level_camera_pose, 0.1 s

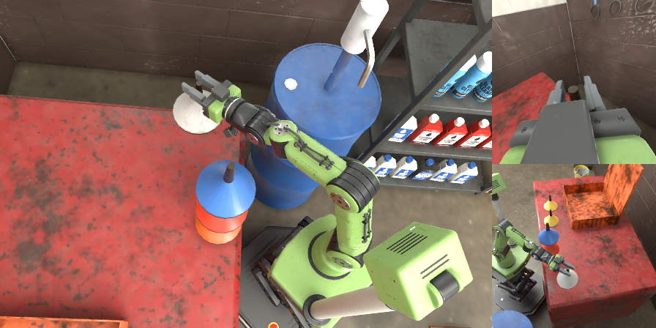R -25 918 596, -76 17 63, 64 0 77, 39. Camera 1227, 11 92 38, 99 -12 0
R494730399424517563564500577039

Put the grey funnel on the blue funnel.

R495716395423517562562500578000
